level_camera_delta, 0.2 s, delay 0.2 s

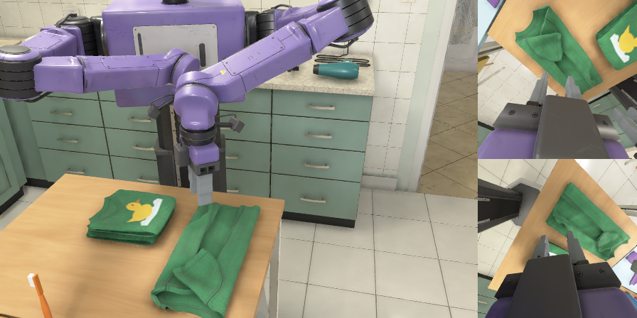R -101 519 971, 18 98 -3, 53 -12 -84, 38. L -87 505 755, -2 100 -1, -41 0 91, 37. Base. Camera 1504, -1 49 87, 100 2 0

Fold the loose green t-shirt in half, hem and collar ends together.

R486551506510535504502 L568540562499530504503 B500500500
